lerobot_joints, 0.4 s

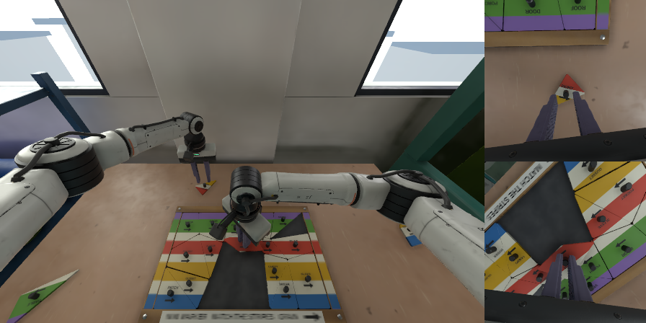R joints 70 16 -88 105 -109 92 138, 359 -6 57, -1 1 -100, 75 66 0, 11. L joints 83 15 -98 47 92 -79 -140, 610 163 56, -1 1 -100, -13 99 1, 31. Torso joints 389. Base. Head 0 42. Camera 153 0 565, 74 0 -67, 0 -100 0
{"right_j1.pos": 70.2, "right_j2.pos": 15.8, "right_j3.pos": -87.7, "right_j4.pos": 105.5, "right_j5.pos": -108.8, "right_j6.pos": 91.7, "right_j7.pos": 137.8, "right_grip.pos": 9, "left_j1.pos": 83.1, "left_j2.pos": 14.8, "left_j3.pos": -98.0, "left_j4.pos": 46.7, "left_j5.pos": 91.7, "left_j6.pos": -78.9, "left_j7.pos": -140.4, "left_grip.pos": 25, "t1.pos": 389.4, "forward.pos": 0.0, "left.pos": 0.0, "turn_left.pos": 0.0, "pan.pos": 0.1, "tilt.pos": 42.0}

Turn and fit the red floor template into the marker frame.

{"right_j1.pos": 68.8, "right_j2.pos": 15.4, "right_j3.pos": -89.3, "right_j4.pos": 104.3, "right_j5.pos": -110.7, "right_j6.pos": 90.5, "right_j7.pos": 137.1, "right_grip.pos": 0, "left_j1.pos": 81.4, "left_j2.pos": 14.9, "left_j3.pos": -97.8, "left_j4.pos": 46.3, "left_j5.pos": 90.8, "left_j6.pos": -76.8, "left_j7.pos": -140.8, "left_grip.pos": 25, "t1.pos": 389.4, "forward.pos": -0.1, "left.pos": 0.0, "turn_left.pos": 0.0, "pan.pos": 0.0, "tilt.pos": 42.0}
